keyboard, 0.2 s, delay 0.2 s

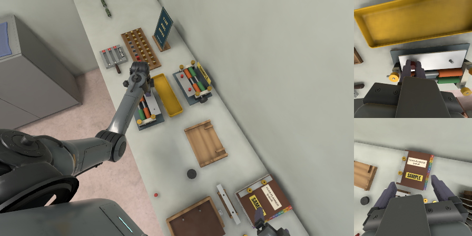R 338 700 -127, 38 82 43, 75 0 -66, 94. L -162 838 476, 0 100 0, 10 0 -99, 15. Base. Head 42 69. Camera 902, 0 93 36, 100 0 0

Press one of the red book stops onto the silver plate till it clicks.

L> z12
